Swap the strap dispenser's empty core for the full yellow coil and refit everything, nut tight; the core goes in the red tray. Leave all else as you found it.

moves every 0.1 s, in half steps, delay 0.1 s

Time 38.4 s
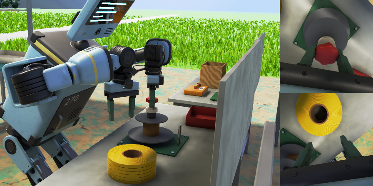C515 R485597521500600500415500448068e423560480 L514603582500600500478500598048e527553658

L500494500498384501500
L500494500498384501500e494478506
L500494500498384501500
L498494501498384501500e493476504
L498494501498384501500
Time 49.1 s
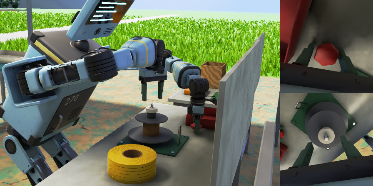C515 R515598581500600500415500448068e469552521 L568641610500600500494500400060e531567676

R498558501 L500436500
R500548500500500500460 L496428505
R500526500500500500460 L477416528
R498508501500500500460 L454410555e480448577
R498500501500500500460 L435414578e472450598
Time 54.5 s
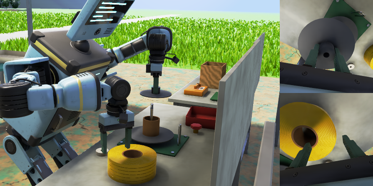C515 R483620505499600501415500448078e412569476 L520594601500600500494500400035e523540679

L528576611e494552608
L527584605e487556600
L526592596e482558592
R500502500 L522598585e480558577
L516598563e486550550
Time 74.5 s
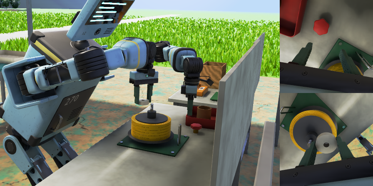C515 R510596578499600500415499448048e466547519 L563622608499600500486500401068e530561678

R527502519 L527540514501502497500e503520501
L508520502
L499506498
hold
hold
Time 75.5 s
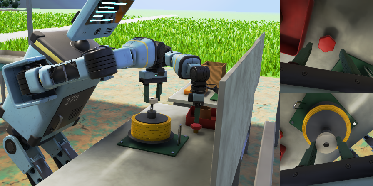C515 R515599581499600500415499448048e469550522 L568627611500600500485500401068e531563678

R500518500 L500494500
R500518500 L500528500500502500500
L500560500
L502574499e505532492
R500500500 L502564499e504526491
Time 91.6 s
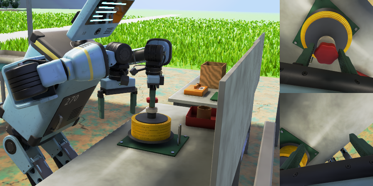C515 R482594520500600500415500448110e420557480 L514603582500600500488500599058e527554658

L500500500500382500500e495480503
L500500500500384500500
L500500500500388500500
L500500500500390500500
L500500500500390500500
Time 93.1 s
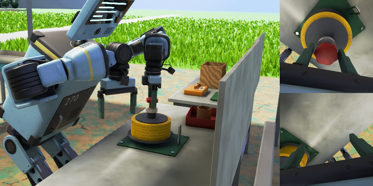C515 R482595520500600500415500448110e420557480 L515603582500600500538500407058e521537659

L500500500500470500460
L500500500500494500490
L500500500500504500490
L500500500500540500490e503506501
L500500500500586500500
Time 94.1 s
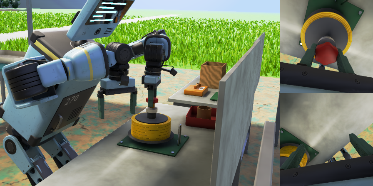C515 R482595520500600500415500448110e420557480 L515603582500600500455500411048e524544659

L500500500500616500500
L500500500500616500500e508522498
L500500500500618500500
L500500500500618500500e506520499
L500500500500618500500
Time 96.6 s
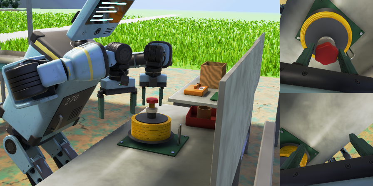C515 R482595520500600500415500448110e420557480 L514603582500600500600500500058e529562657

L500500500500496500500
L500500500500460500500
L500500500500414500500e499488505
L500500500500390500500
L500500500500384500500
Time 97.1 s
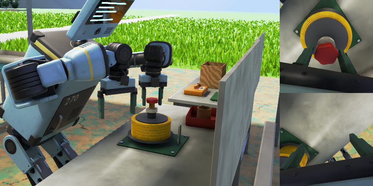C515 R482594520500600500415500448110e420556480 L514603582500600500591500542058e529561657

L499500498500384500500e498484504
L500500500500382500500
L500498500500382500500
L500500500500382500500e497482506
L500500500500384500500
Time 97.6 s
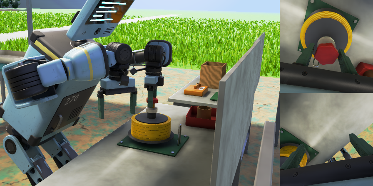C515 R482595520500600500415500448110e420557480 L514603582499600500502500600058e528556658

L500500500500384500500
L500500500500384500500e495478503
L501500502500384500500
L500498500500382500500
L500500500500384500500e495482499
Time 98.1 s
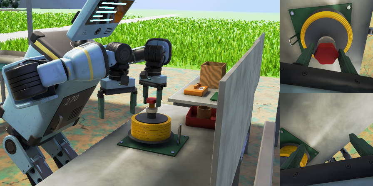C515 R482594520500600500415500448110e420557480 L514603582500600500418500557058e527552659

L500500500500384500500
L500500500500384500500e493478504
L500500500500384500500
L500500500500382500500e491476501
L500500500498384501500
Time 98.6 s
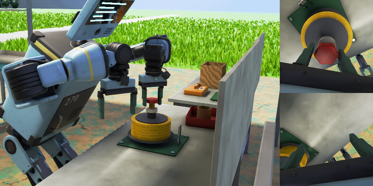C515 R482595520500600500415499448110e420557480 L514603582500600500418500442058e525546659

L500500500498384501500e490474503
L500500500500384500500
L500500500500384500500
L500500500500382500500e487474498
L500498500500388500460
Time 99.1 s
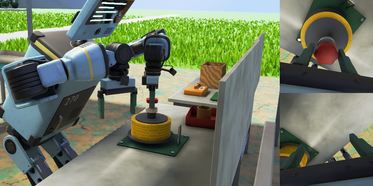C515 R482595520500600500415500448110e420557480 L515603582500600500516500401058e522539659

L500500500500424500460
L500500500498468501460e496490500
L500500500498494501490
L500500500500504500490
L500500500500540500490
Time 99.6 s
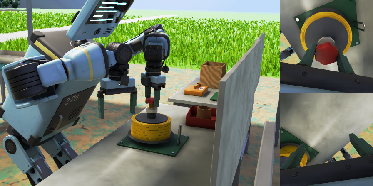C515 R482594520500600500415500448110e420556480 L515603582500600500558500418048e520536659

L500500500500588500500
L500500500500612500500e513526502
L500500500500614500500
L500500500500616500500e510524501
L500500500500618500500
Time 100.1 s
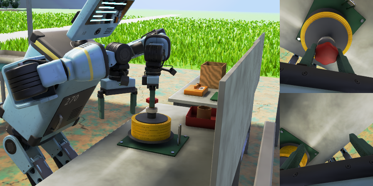C515 R482595520500600500415500448110e420557480 L515603582500600500475500403048e524543659

L500500500500616500500e509522499
L500500500500616500500
L500500500500618500500
L500500500500618500500e506520499
L500500500500616500500
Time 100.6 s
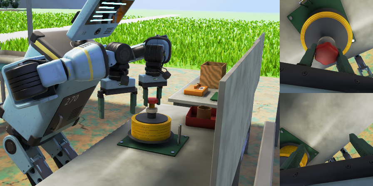C515 R482595520500600500415500448110e420557480 L514603582500600500402500480048e526550659

L500500500500616500500e505518497
L500500500500618500500
L500500500500618500500e504516500
L500500500500616500500
L500500500500616500500
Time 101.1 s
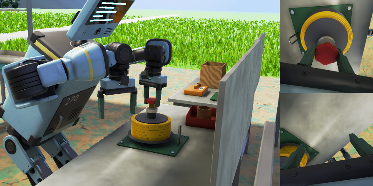C515 R482595520500600500415500448110e420557480 L514603582499600500438500579048e528555658

L500500500500616500500e503516498
L500500500500616500500
L500500500500618500500e502510499
L500500500500618500500
L500500500500616500500
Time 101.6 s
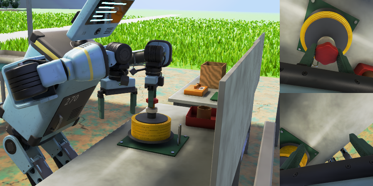C515 R482595520499600500415499448110e420557480 L514603582499600500543500590048e528559658

L500500500500616500500e501512495
L500500500500618500500
L500500500500614500500e502510499
L500500500500578500500
L499500498500532500500
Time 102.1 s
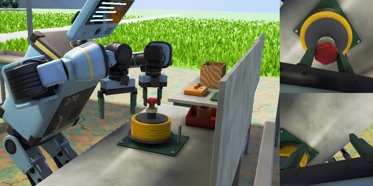C515 R482595520500600500415500448110e420557480 L514603582500600500599500514048e529562657

hold
hold
L500500500500500500510
hold
hold
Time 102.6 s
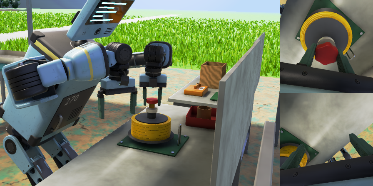C515 R482595520500600500415499448110e420557480 L514603582500600500600500500055e529563657

hold
L500500500500496500500
L500500500500460500500
L500500500500414500500e499488505
L500500500500388500500
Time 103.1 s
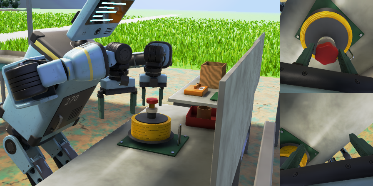C515 R482595520500600500415500448110e420557480 L514603582500600500598500521058e529561657

L500500500500384500500
L500500500500384500500e498484504
L500500500500382500500
L500500500500384500500
L500500500500384500500e497482502
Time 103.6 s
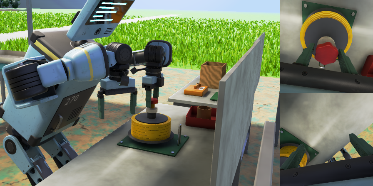C515 R482595520499600500415499448110e420557480 L514603582499600500536500593058e528559658

L500500500500384500500
L500500500500384500500
L500500500500384500500e496482500
L500500500500384500500
L500500500500384500500
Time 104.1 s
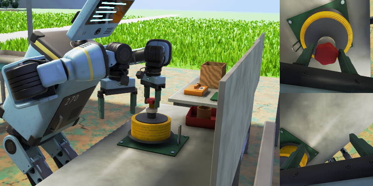C515 R482595520500600500415499448110e420557480 L514603582500600500425500566058e527553658

L501500502500384500500e495480503
L500500500500384500500
L500498500500384500500e492474502
L500500500500384500500
L500500500500384500500
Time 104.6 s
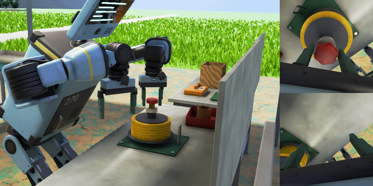C515 R482595520500600500415500448110e420557480 L515603582500600500407500463058e526548659

L500500500498384501500e492478502
L500500500498382501500
L500500500500384500500e488472500
L500500500500384500500
L500498500500384500500
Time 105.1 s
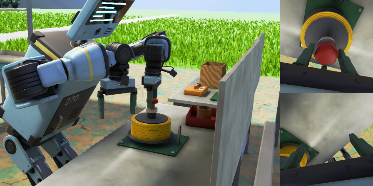C515 R482595520500600500415499448110e420557480 L515604582500600500491500400058e523541659

L500500500500386500460e487474498
L500500500500424500460
L500500500498470501460
L500500500498494501490
L500500500500504500490
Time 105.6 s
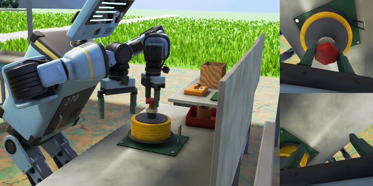C515 R482595520500600500415500448110e420557480 L515604582500600500556500417048e521537659

L500500500500538500490
L500500500500580500500e508516502
L500500500500604500500
L500500500500608500500
L500500500500608500500e510522501
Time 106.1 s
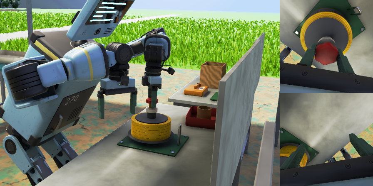C515 R482595520500600500415500448110e420557480 L515604582500600500498500400048e524543659

L500500500500610500500
L500500500500610500500
L500500500500610500500e507520500
L500500500500608500500
L500500500500608500500e506520499
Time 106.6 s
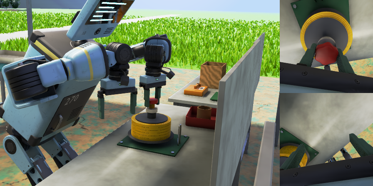C515 R482595520499600500415499448110e420557480 L514604582500600500413500451048e526549659

L500500500500610500500
L500500500500610500500e504514500
L500500500500608500500
L500500500500608500500
L500500500500610500500e504518500
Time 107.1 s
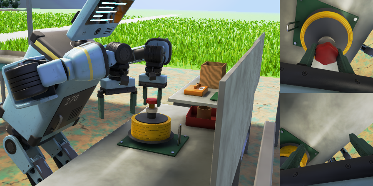C515 R482594520500600500415500448110e420557480 L514604582499600500413499549048e527554658

L500500500500610500500
L500500500500610500500e502512496
L500500500500610500500
L500500500500610500500
L500500500500608500500e502510499
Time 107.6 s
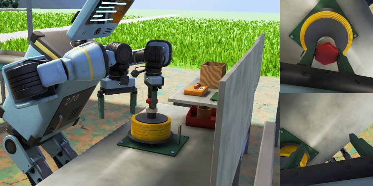C515 R482594520500600500415500448110e420557480 L514604582500600500498500600048e528558658

L500500500500602500500
L500500500500594500500
L500500500500580500500
L500500500500568500500e501504502
L500500500500544500500
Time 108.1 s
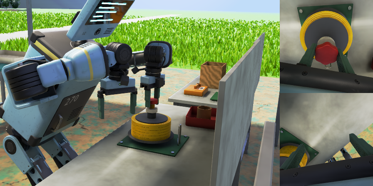C515 R482595520500600500415500448110e420557480 L514604582500600500572500569048e529561657

L498500501500520500500
L498500501
hold
L498500501500510500513
hold
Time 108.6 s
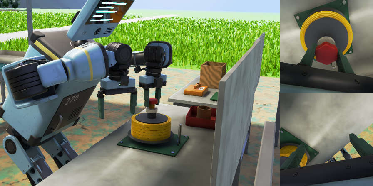C515 R482595520500600500415500448110e420557480 L514604582500600500578500562047e529561657

hold
hold
L500498500
L500468500
L501432502500500500540
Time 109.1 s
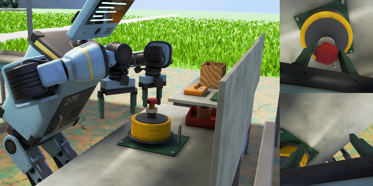C515 R482595520500600500415500448110e420557480 L514603582500600500581500559060e528559657

L498424520500500500540e491446519
L496438544500500500540e491440545
L494458576500500500530e499464573
L492476600e504490593
L492488612e503506603
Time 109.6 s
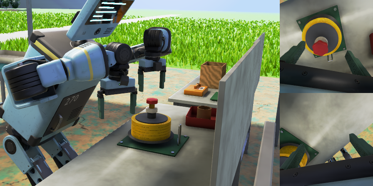C515 R482594520500600500415500448110e420557480 L514587591500600500581500559100e527549666

L492492612e497512606
L493494590e491506584
L494494564e486494564
L496496537e489492537
hold
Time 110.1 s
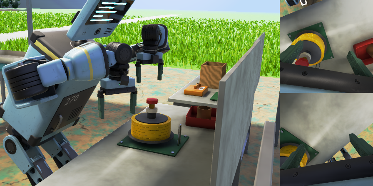C515 R482595520500600500415500448110e420557480 L512585618500600500581500559110e525550693

hold
hold
L500500500
hold
hold
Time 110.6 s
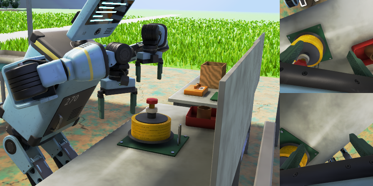C515 R482595520500600500415500448110e420557480 L512585619500600500581500559110e525550693

hold
hold
hold
hold
hold
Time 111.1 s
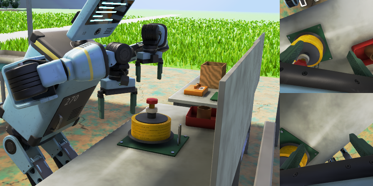C515 R482595520500600500415500448110e420557480 L512584619500600500581500559110e525550693

done
